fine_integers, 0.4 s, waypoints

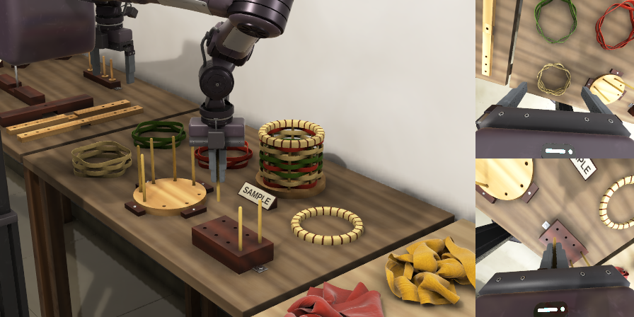R 320 -234 151, 0 0 -100, 77 -64 0, 6. L 374 284 236, -1 0 -100, 26 -97 0, 110. Base. Camera -565 -1444 821, 56 73 -39, 79 -61 -1
31987,-23419,15073,28420,13303,-20,573,37400,28396,23629,-31134,-4091,85,11000,0,0,0

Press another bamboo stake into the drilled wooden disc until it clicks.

38304,-8145,14964,28424,13304,31,6,37293,28483,23643,-31140,-4094,64,11000,-1,4,-1
